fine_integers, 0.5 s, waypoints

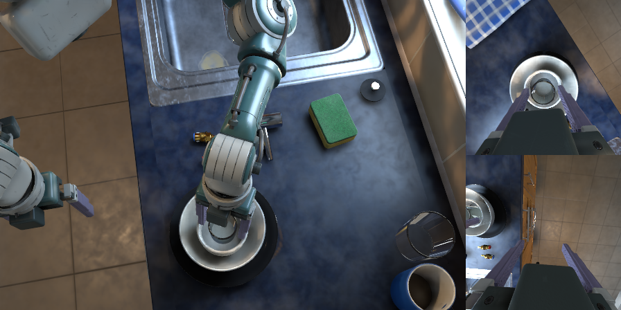R 394 -34 184, 0 0 -100, 0 -100 0, 80. L 432 209 87, 15 -9 -98, -50 -87 0, 60. Camera 602 200 903, -34 6 -94, 18 98 0
39378,-3416,18367,-31414,6,-2,8000,43229,20923,8736,29798,-7954,2647,6047

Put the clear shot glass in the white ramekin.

39380,-3417,18370,-31415,6,-3,8000,42996,21000,15648,29795,-7956,2646,7818
